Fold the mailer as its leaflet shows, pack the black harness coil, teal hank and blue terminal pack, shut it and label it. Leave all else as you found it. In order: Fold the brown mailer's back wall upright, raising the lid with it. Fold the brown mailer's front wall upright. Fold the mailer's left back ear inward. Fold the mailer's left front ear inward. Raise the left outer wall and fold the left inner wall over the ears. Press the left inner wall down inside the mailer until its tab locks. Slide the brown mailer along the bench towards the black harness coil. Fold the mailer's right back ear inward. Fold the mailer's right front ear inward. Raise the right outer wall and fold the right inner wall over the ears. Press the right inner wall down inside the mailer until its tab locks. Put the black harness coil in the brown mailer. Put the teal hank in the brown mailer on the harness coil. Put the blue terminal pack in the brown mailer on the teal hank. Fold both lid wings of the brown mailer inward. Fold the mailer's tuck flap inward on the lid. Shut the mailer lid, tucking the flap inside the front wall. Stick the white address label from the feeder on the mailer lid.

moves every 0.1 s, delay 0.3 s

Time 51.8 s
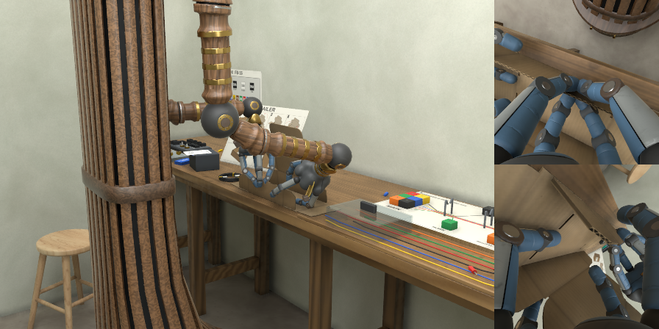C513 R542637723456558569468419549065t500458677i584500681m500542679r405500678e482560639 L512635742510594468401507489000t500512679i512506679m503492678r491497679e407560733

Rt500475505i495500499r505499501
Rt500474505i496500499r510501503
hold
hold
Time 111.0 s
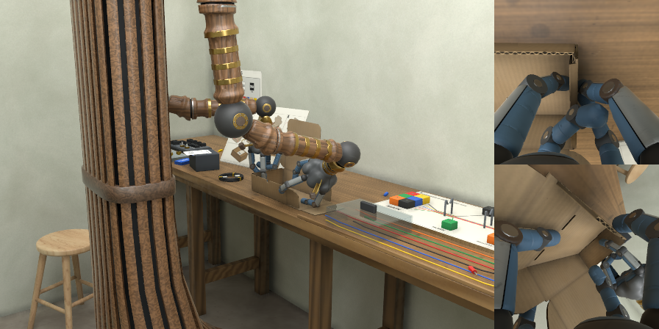C513 R547637724454559566471419551066t500456677i574504679m500542679r403496679e491560637 L518639771500600500402500519000t500511679i520498681m500526613r486500680e416558756

L502505496502500502500t500502499i494508499m499500501
L501505497502500502500t500496496i493508498m499500502r503498498
L501507497502500501500t500489494i492508497m500499505r504496497
L500508497502500501500t500483490i489508495m501497508r505494496
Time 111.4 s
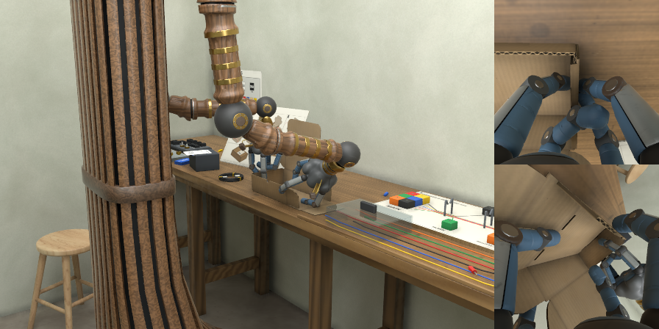C513 R547637724454559566471419551066t500456677i574504679m500542679r403496679e491560637 L518640771499600502402499519000t500515679i519499682m499526612r486501680e417559754

L500509497502500502500
L501511497502500502500t500492498i490500495m502498505r502498500
L501513497503501502500t500487495m503497508r504498500
L501514497t500484492m504496511r506497499
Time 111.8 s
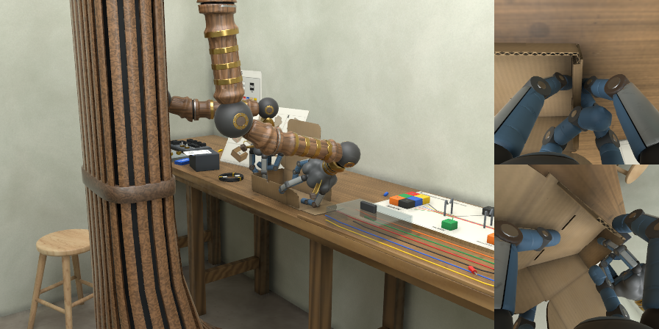C513 R547637724454558566471419551067t500456677i574504679m500542679r403496679e491560637 L518641771497600505402496519000t500513678i519499682m499527611r487501679e419559752

L501515496502500501500t500482489m504496511
Rt500494502i502496500 L501516496503500501500t500484491i490502495m504496511r507497497
Rt500491503i504493501 Lt500486491i490502495m503496511
Rt500487504i506491501
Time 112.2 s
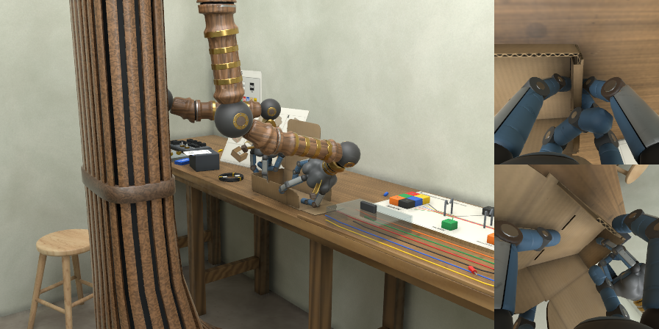C513 R547637724454558567471419551067t500456677i572504679m500542679r403496679e492560637 L518642771494599508402492518000t500511678i519496682m500528606r488500680e421559750

Rt500481505i502498500
Rt500478505i499502500
Rt500475505i498504500
Rt500474505 L501511496
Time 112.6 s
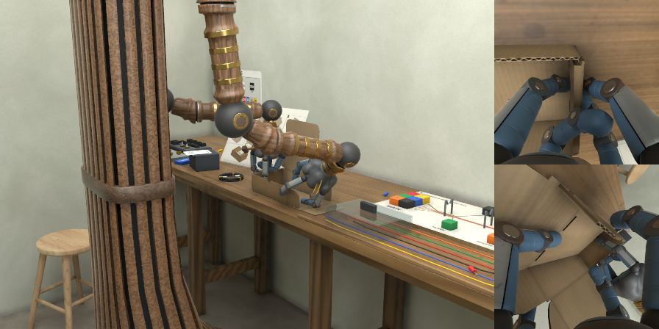C513 R547637724454559566471419551064t500458676i577496679m500542679r404496679e492560637 L518642771493599510402491518000t500510678i518495681m501528604r488499680e422560749

L501508496
Rt500474505 L501505496
L501503495
L502503495
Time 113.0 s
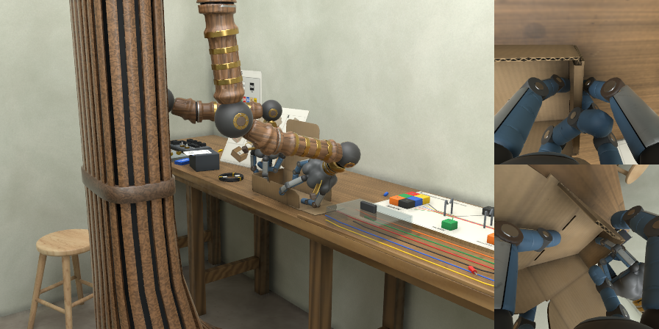C513 R547637724453558566471419551066t500456676i575499679m500542679r404496679e492560637 L518642771493599510402491518000t500510678i518495681m501527604r488499680e422560749

Rt500474505 L502503495t500498498m498498510r499502499
Rt500474505 Lt500500498i490503495m497497511r496503500
Lt500501499i490502495m496497511r495504500
Rt500474505 Lt500510501i506500500r494501500
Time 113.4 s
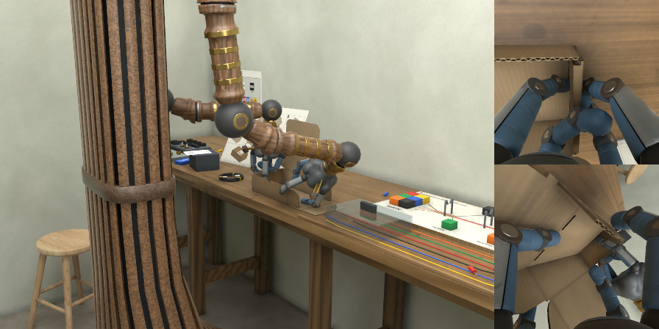C513 R547637724453559566471419551066t500456676i575500679m500542679r404496679e491560637 L518642771493599510402491518000t500510678i519494681m501527605r488499680e421560749

Lt500510502i506502500r494499500
L500503498t500510501i506503500m500497511r494498500
Lt500510501i506501500m503497511r494499500
Lt500510501i506500500m504497511r494499500
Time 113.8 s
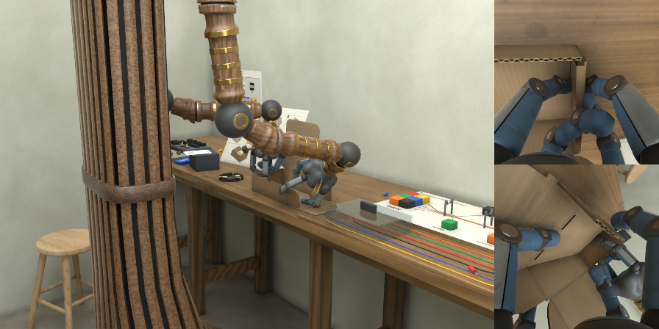C513 R547637724453558566471419551067t500456676i575500679m500542679r404496679e491560637 L519642770494599511402492519000t500519679i518495680m498528606r482502680e421559750

Lt500510500i508499501m504497511r494499500
Lt500508499i507499502m504497512r494500500
Lt500503497m504496511r493500500
Lm504496511r494500501
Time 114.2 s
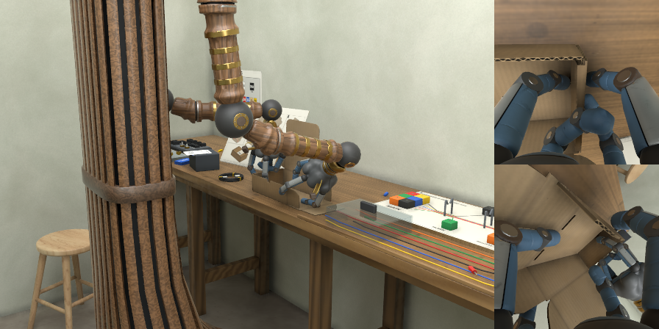C513 R547637724453558566471419551067t500456676i575500679m500542679r404496679e491560637 L519641770494599510402492519000t500532680i526497680m499528607r475500679e421559749

Lt500499499i501500500
Lt500500501
Lt500501501m501496511r499500500
Lm500496512
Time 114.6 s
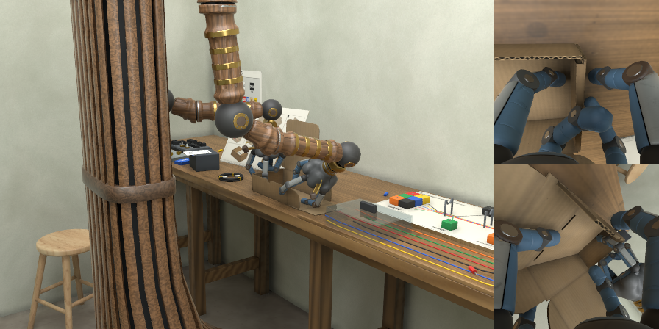C513 R547637724453558566471419551067t500456676i575500679m500542679r404496679e491560637 L519641770494599510402492519000t500536679i532496682m501528608r467500680e421559749

L499502498500500500500m498496511
L499491498499500499500m498496511
L499478499497500498500m498496511e491498513
L499470501496500497500t500499500i501501500m499498504r499500500
L499468501495500497500t500498500i502502499m501500497r499500499
L498468500495500497500i504503499m501501495
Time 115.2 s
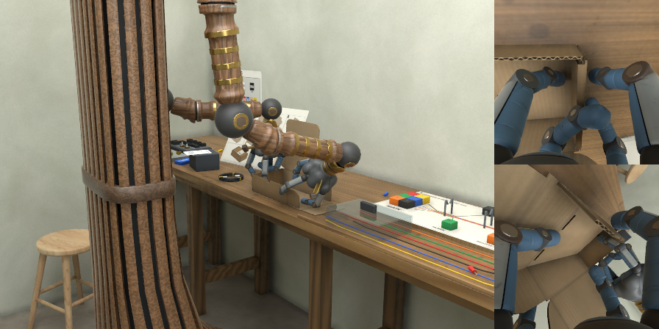C513 R547637724453558566471419551066t500456676i575500679m500542679r404496679e491560637 L519636770495600508402494519000t500537679i532496682m499525618r467500680e419559752

L498470500496500497500
L499482500i501502498
L500495500499500500500
Lm501500499
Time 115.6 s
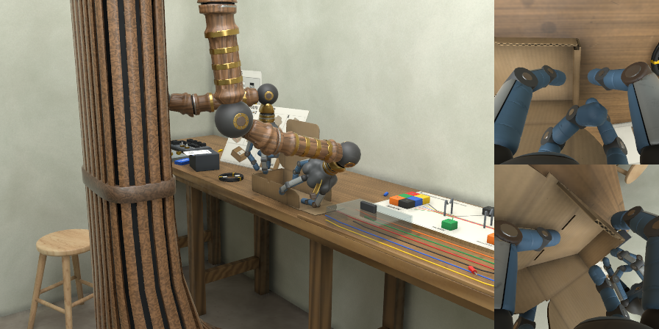C513 R547637724453558566471419551067t500456676i575500679m500542679r404496679e491560637 L518624770500600502402499519000t500535679i534499681m499525615r466500679e415558756

hold
Lm500499507
Lm500496511
Lm500496511
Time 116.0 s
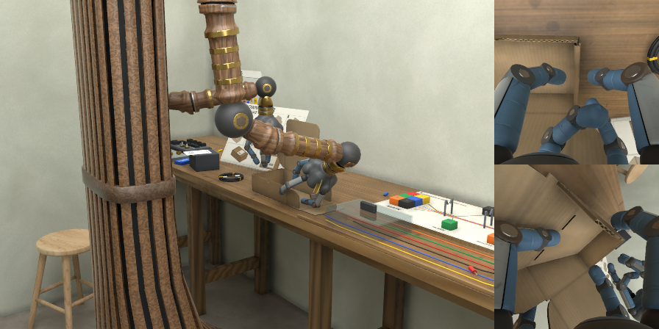C513 R547637724453558566471419551067t500456676i575500679m500542679r404496679e491560637 L519621770500600500402500519000t500535679i534500679m500525614r466500679e416558755

Lm500495511
Lm500495511
Lm500494511
Lm500494510
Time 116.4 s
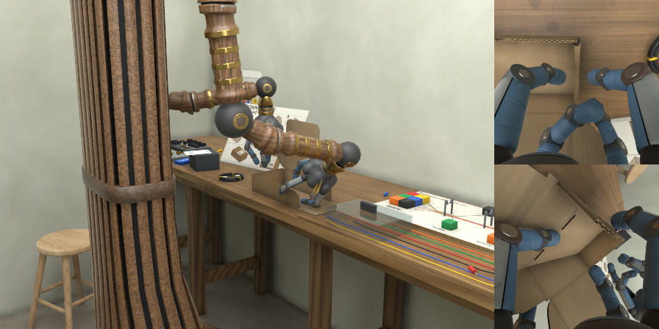C513 R547637724453558566471419551067t500456676i575500679m500542679r404496679e491560637 L518621770500600500402500519000t500535679i534500679m500522625r466500679e416558755

Lm500493510
Lm500493510
Lm500492510
Lm500492510
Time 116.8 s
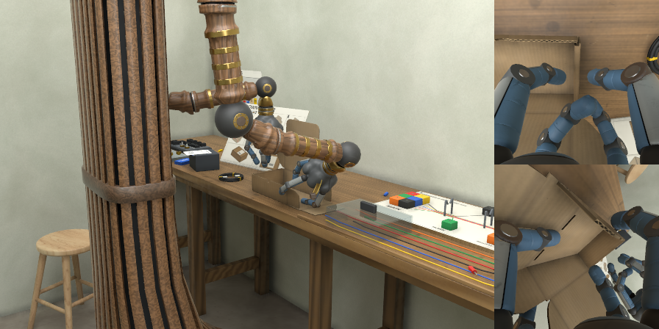C513 R547637724453558566471419551067t500456676i575500679m500542679r404496679e491560637 L518621770500600500402500519000t500535679i534500679m500515638r466500679e416558755

Lm500491509
Lm500491509
L499500498t500497500i498500500m500467527r503500500
L499500488497500499500t500492500i495500500m500472524r505500500
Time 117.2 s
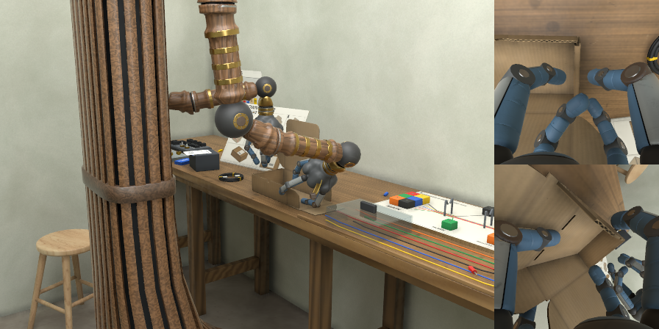C513 R547637724453558566471419551067t500456676i575500679m500542679r404496679e491560637 L519621770500600500402500519010t500535679i534500679m500506650r466500679e416558755

L499501477495500499500t500495500m500480516r505500500
L498501473494499499500t500495500i495500500m500495505r506500500
L498501472494499499500t500496500i495500500r506500500e493499506
L498501472494499499500t500499500i498500500r501500500
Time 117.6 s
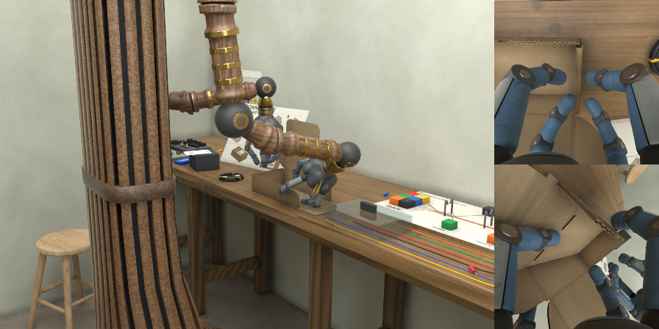C513 R547637724453558566471419551067t500456676i575500679m500542679r404496679e491560637 L518622765501600497402502519034t500529679i531500679m500476678r470500679e414558756

L498501472493500499500t500496498i494500497m500506497r506500497
L497502473493500498500t500499500i498500500m500500499r501500500
L498502475494499498500t500498499i497500499m500503498r504500498
L499500484t500496498i494500497m500506497r507500497
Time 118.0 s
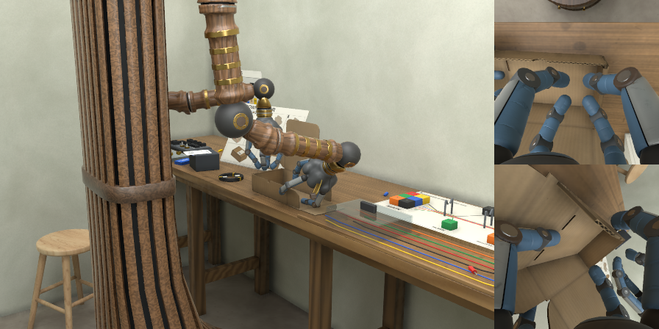C513 R547637724453558566471419551067t500456676i575500679m500542679r404496679e491560637 L517622752502599487402505517030t500526678i526500678m500476679r474500679e412558758

L500499495498500500500t500494497i491500495m500510495r510500495
Li493500497m500507497
Li497500499r503500499
Lt500500501m500500501
